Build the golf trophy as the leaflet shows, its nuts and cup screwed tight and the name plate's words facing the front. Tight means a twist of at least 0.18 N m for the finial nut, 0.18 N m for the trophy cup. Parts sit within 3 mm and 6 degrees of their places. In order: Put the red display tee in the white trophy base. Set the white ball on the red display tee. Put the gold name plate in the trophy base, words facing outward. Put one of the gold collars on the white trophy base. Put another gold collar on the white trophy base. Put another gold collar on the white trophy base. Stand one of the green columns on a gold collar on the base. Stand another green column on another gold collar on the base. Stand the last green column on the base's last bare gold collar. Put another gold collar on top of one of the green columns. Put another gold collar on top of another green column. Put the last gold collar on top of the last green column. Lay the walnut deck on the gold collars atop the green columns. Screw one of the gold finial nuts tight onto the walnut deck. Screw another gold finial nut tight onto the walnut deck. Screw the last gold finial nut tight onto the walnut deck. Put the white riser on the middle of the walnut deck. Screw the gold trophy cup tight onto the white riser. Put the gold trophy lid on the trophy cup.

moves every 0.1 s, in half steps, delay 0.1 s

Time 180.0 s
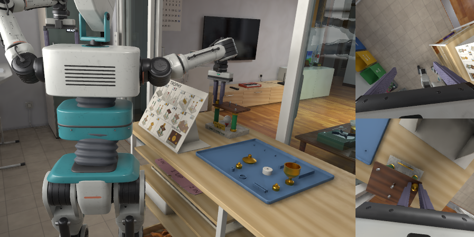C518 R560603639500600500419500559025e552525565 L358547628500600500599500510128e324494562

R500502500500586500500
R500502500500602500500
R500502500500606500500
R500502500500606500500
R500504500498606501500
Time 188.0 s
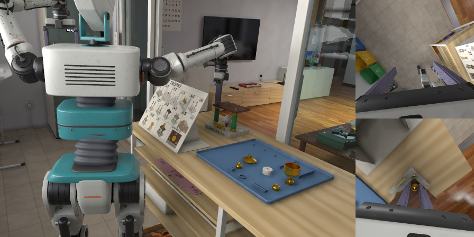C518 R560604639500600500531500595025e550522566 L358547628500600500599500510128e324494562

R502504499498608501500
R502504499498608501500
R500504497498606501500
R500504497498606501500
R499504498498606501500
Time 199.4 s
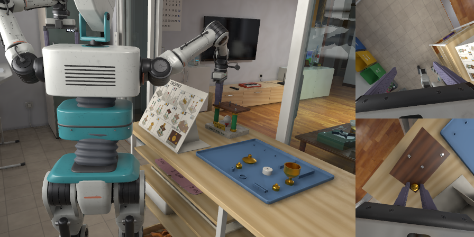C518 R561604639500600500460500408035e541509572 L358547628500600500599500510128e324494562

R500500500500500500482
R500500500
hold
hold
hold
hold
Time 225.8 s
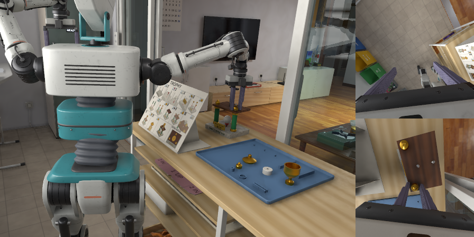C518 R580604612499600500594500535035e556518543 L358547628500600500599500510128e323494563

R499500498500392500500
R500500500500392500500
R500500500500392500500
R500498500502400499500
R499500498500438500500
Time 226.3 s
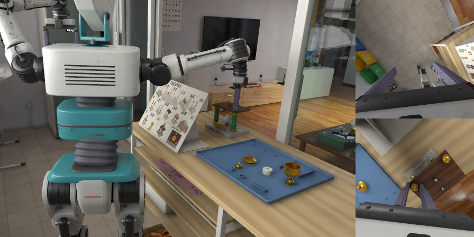C518 R580604613499600500527500596035e558524542 L358547628500600500599500510128e323494563

R500500500500478500500
hold
R500500500500500500482
hold
hold
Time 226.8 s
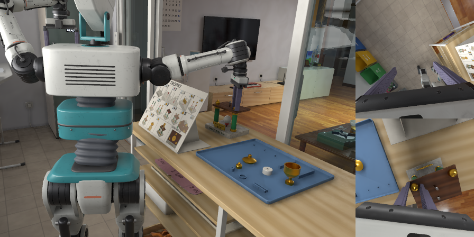C518 R580603613500600500489500599035e559525541 L358547628500600500599500510128e323494563

R500500500
R500500500500508500500
R500500500500548500500
R500502500500588500500
R500502500500604500500e492478509
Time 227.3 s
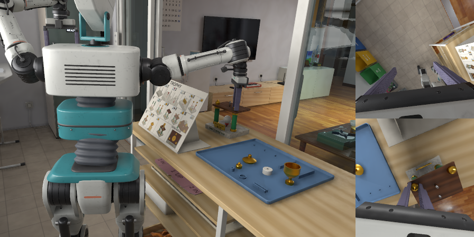C518 R580603612500600500505500600025e558524541 L358547628500600500599500510128e324494562

R500502500498608501500
R500502500498610501500
R500504500500608500500
R499504498498608501500
R499504498498610501500
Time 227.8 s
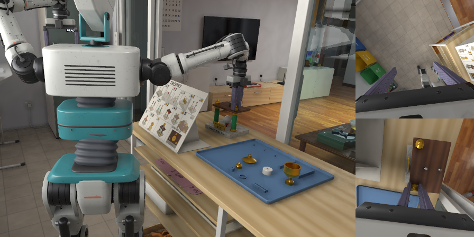C518 R580603613500600500583500556025e556519543 L358547628500600500599500510128e324494563

R499504498498608501500
R499504498498608501500
R499504498498608501500
R499504498498608501500
R499504498498610501500
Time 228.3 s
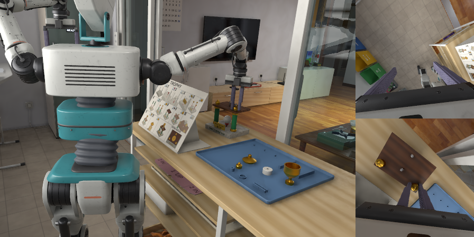C518 R580604613500600500585500448025e553512547 L358547628500600500599500510128e324494562

R499504498498610501500
R497504500498608501500
R497504500500608500500e477472525
R497504500500608500500
R497504500498608501500
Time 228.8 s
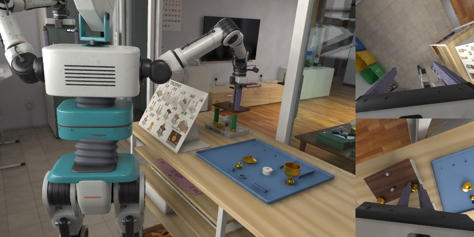C518 R580604612500600500497500400025e548505552 L358547628500600500599500510128e324494562

R497504500498608501500
R497504500500608500500
R497504500500608500500
R498504501500608500500
R498504501500608500500
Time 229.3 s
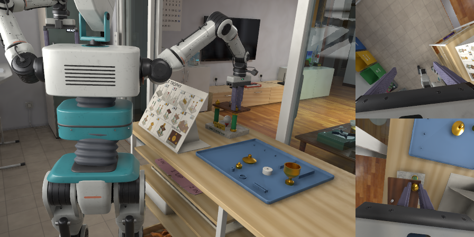C518 R580604612500600500412500452025e541500560 L358547628500600500599500510128e324494562

R498504501500610500500
R498504501500610500500
R498504501500600500500
R498504501500562500500
hold
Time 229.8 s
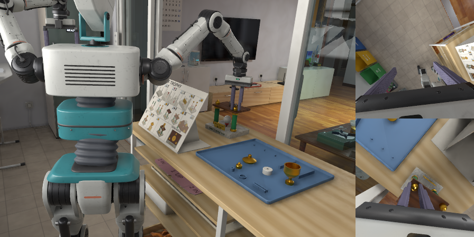C518 R580604612500600500414500550025e533497569 L358547628500600500599500510128e324494562

hold
hold
R500504503500500500510
hold
hold
hold
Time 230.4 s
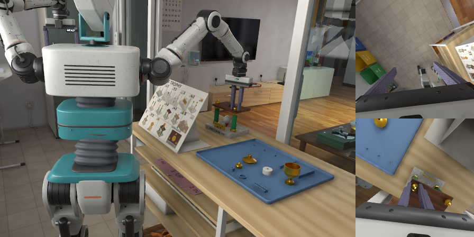C518 R580604612500600500419500559025e532497570 L358547628500600500599500510128e324494562

R500500500500472500500
R499498498500428500500
R502498499500402500500
R500500500500394500500
R500500500500392500500
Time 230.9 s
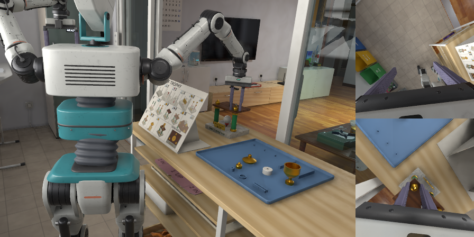C518 R580604612500600500401500516035e535498566 L358547628500600500599500510128e324494563

R500500500500392500500
R501500502500392500500
R500500500500392500500
R500500500500392500500
R500498500500392500500
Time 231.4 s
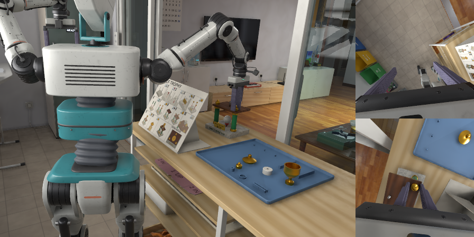C518 R580604612500600500436500423035e543502557 L358547628500600500599500510128e324494563

R500498500500392500500
R500500500500392500500
R500500500500392500500
R500500500500392500500
R500500500500392500500
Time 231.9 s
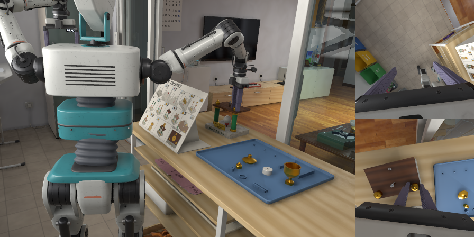C518 R580604612500600500525500403035e550508550 L358547628500600500599500510128e324494562

R499500498500392500500
R500500500501392502500
R500500500501392502500
R500500500500392500500
R500500500500392500500
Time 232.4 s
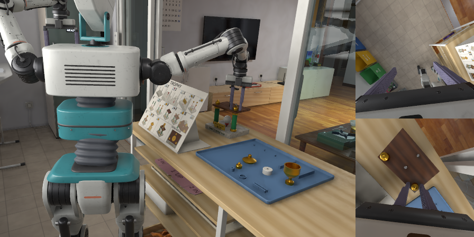C518 R580604612500600500599501484035e555515545 L358547628500600500599500510128e324494562

R500500500500392500500
R500500500500392500500
R499500498500392500500
R500500500500392500500
R500500500500392500500
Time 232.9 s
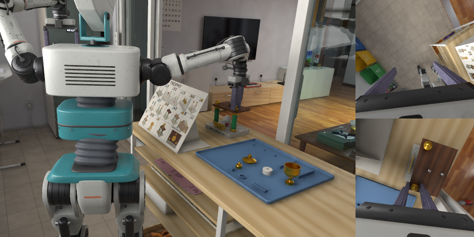C518 R580603612500600500564500577035e557522542 L358547628500600500599500510128e324494562

R500500500500392500500
R499500498500416500500
R500500500500460500500
hold
hold
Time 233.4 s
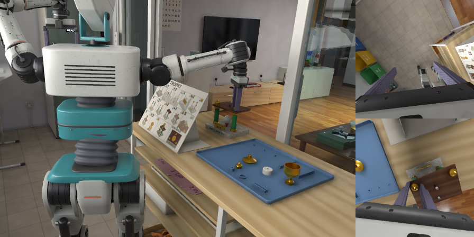C518 R580603612500600500489500599035e559526541 L358547628500600500599500510128e324494563

R500500500500502500482
hold
hold
hold
hold
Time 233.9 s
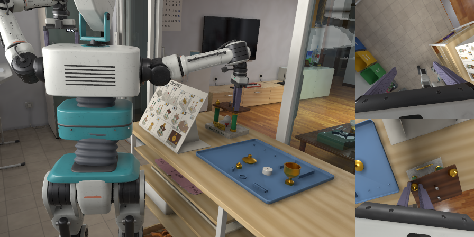C518 R580603612500600500489500599025e559526541 L358547628500600500599500510128e324494563

hold
R500500500500524500500
R500502500500570500500
R500502500500600500500
R500502500500606500500e492476507
R500502500500608500500
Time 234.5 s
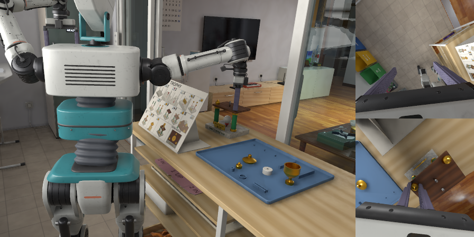C518 R580603612500600500534500594025e558524542 L358547628500600500599500510128e324494562

R500504500500608500500
R499504498500608500500
R499504498500610500500
R499504498498610501500
R499504498498608501500
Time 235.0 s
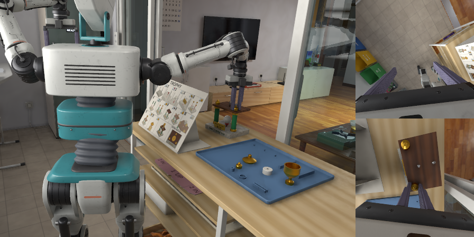C518 R580603613500600500598500517025e556517544 L358547628500600500599500510128e323494563

R499504498498608501500
R499504498498608501500
R499504498498608501500
R499504498498608501500
R499504498498608501500e478472524
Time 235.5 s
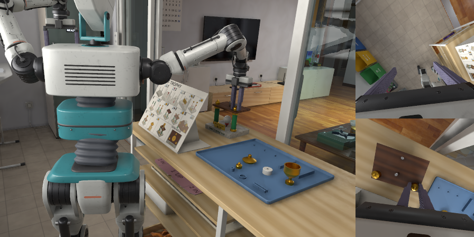C518 R580604613500600500572500431025e552511547 L358547628500600500599500510128e323494563

R497504500498608501500
R497504500500608500500
R497504500500610500500
R497504500498610501500
R497504500498608501500
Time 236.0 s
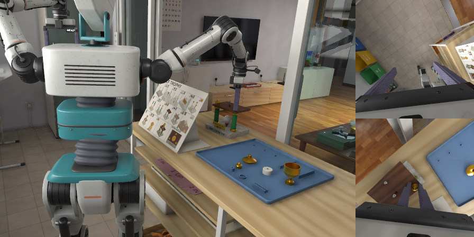C518 R580604612500600500466500406025e546504554 L358547628500600500599500510128e324494563

R497504500498608501500
R497504500498608501500
R498504501498608501500
R498504501498608501500
R498504501500608500500
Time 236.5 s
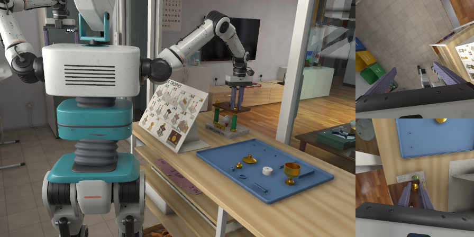C518 R580604612500600500402500482025e539499562 L358547628500600500599500510128e324494562

R498504501500608500500
R498504501500584500500
R498504501500540500500
hold
hold
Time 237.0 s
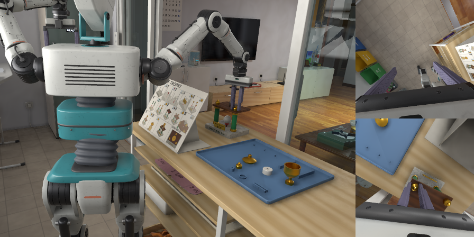C518 R580604612500600500419500558025e532497570 L358547628500600500599500510128e324494563

hold
R500504500500498500510
hold
hold
hold
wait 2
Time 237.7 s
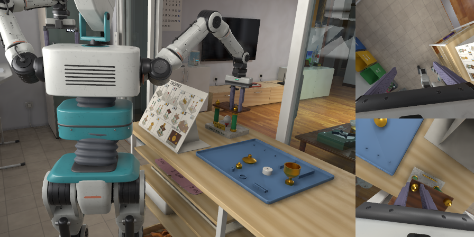C518 R580604612500600500419500558035e532497570 L358547628500600500599500510128e323494562

R498500501500476500500
R500500500500436500500
R500500500501408502500
R501498502501400502500
R501498502500400500500
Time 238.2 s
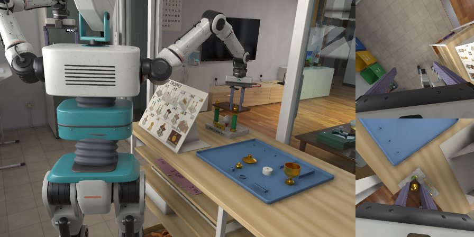C518 R580604612499600500400499510035e536498566 L358547628500600500599500510128e324494562

R500500500500400500500
R500500500500400500500
R499500498502400499500
R500500500502400499500
R500500500500400500500
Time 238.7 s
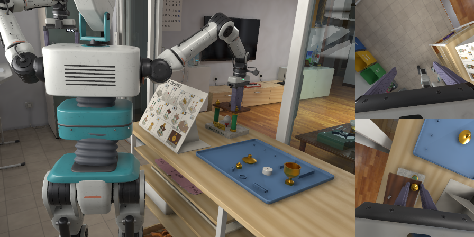C518 R580604612500600500436500423035e543501557 L358547628500600500599500510128e323494563

R500500500500400500500
R500500500500400500500
R500500500500400500500
R500500500500402500500
R500500500500402500500
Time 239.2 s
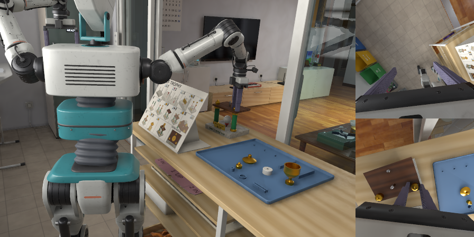C518 R580604612500600500527500404035e549507551 L358547628500600500599500510128e323494563

R500500500500400500500
R500500500502400499500
R500500500500400500500
R500498500500400500500
R500500500500400500500
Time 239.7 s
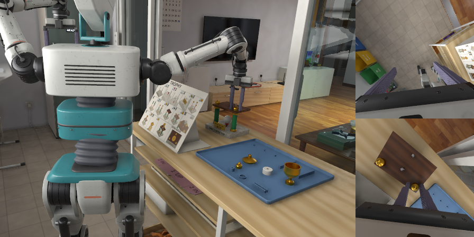C518 R580604612500600500594500467035e554514546 L358547628500600500599500510128e323494563

R499500498500400500500
R500500500500400500500
R500500500500400500500
R500500500500400500500
R499500498500400500500
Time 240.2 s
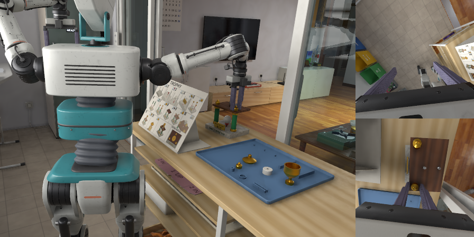C518 R580604612500600500586500551035e557520543 L358547628500600500599500510128e324494562

R500500500500400500500
R500500500498422501500
R500498500500464500500
R500500500500492500500
hold
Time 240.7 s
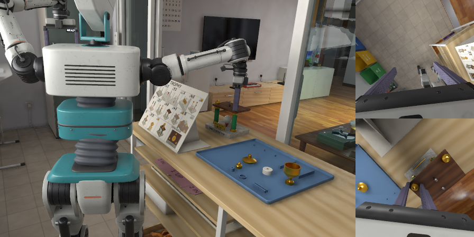C518 R580603612500600500529500596035e558524541 L358547628500600500599500510128e324494562

R500502500500500500482
hold
hold
R500498500
hold
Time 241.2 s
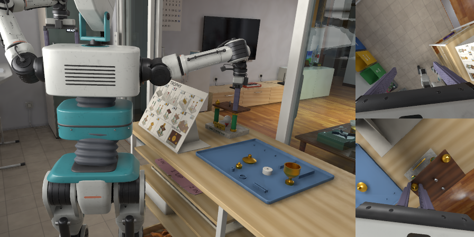C518 R580604612500600500528500596025e558524541 L358547628500600500599500510128e324494562

hold
R500500500500524500500
R500500500500566500500
R500500500498592501500
R500500500498598501500
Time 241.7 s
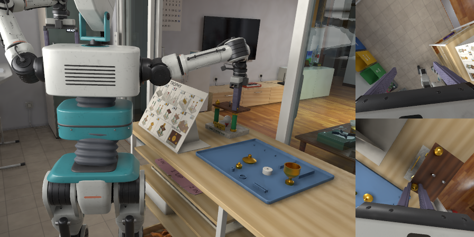C518 R580604613500600500558500581024e558523542 L358547628500600500599500510128e324494562

R499502498500600500500
R499502498500600500500e489474509
R499502498498600501500
R499502498498600501500
R499502498498602501500
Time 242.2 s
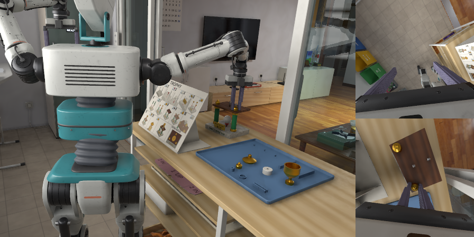C518 R580604613500600500600500499024e556517544 L358547628500600500599500510128e324494562

R499502498498602501500
R499502498498600501500
R499502498498600501500
R499502498498600501500
R497504500500600500500
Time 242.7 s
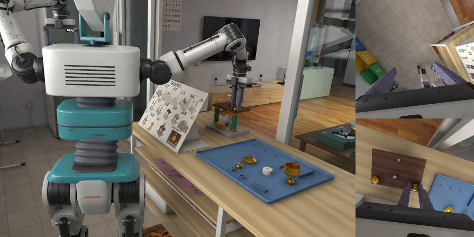C518 R580604613500600500563500422024e552511547 L358547628500600500599500510128e324494562

R497502500500600500500
R497502500498600501500
R497502500498600501500
R497502500500600500500
R497502500500600500500
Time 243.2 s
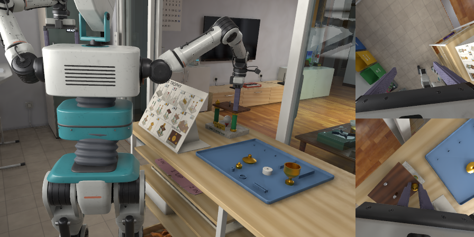C518 R580604612500600500463500407024e547505553 L358547628500600500599500510128e324494563

R497502500498602501500
R498504501498602501500
R498504501500600500500
R498502501500600500500
R500502500500602500500
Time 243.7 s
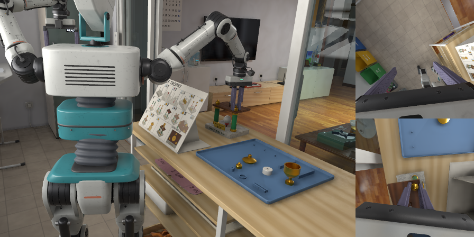C518 R580604612500600500403500477025e541500560 L358547628500600500599500510128e324494562

R499502498498604501500
R499502498500604500500
R498502501500580500500
R498502501501538502500
hold
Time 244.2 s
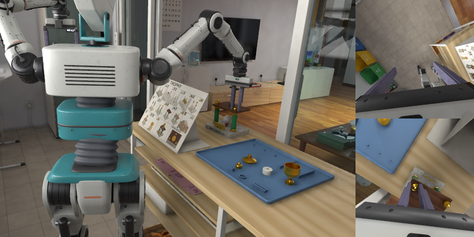C518 R580604612500600500417500556025e534497568 L358547628500600500599500510128e324494562

hold
R500502500500502500500
hold
R500502500500502500512
hold
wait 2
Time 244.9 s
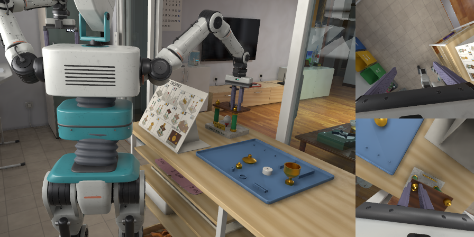C518 R580604612500600500419500558034e534497568 L358547628500600500599500510128e324494562

hold
hold
R500492500
R500480500
R499466490500496500500
R495458470500492500500
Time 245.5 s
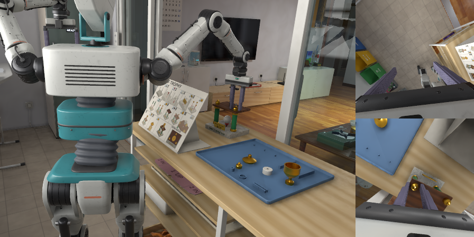C518 R580603612500600500419500558036e533496568 L358547628500600500599500510128e324494562

R496470443500478500500
R501498418500454500500
R502522404498438501500
R502530401498428501500
R500530402500424500500
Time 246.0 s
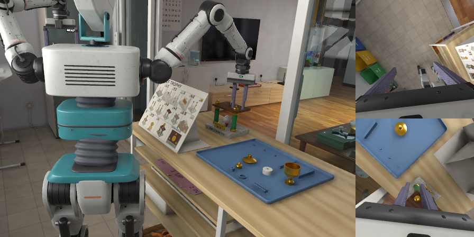C518 R579599595500600500404500529036e534489552 L358547628500600500599500510128e324494563

R499528406499422498500
R496526409499422498504
R494526410499422498500
R493526412499422498505
R491528413497422500500
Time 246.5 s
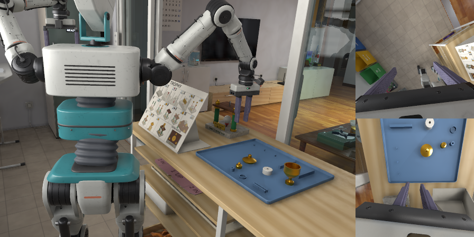C518 R578607569500600501410500456040e537489529 L358547628500600500599500510128e324494563

R488528413497422500500
R488530413500422500500
R488530413500424500500e493522421
R485530415497428500500e488522428
R483532419497432500500e486500475
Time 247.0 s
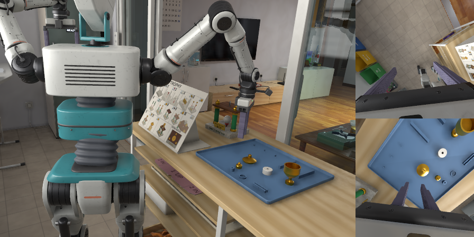C518 R575615544500600501464501407041e536494508 L358547628500600500599500510128e324494563

R485532421500438500500e489478520
R486530425499446498500e494482524
R488528437499456498500e500498503
R490526451498468501500e502508490
R494520471498484501500e505510490
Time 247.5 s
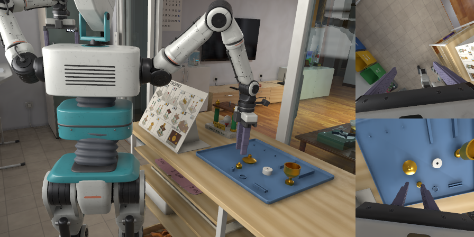C518 R570623525500600500515500401041e534493505 L358547628500600500599500510128e323494563

R497514484e505506496
hold
R500502500500500500500
hold
hold
R498512501
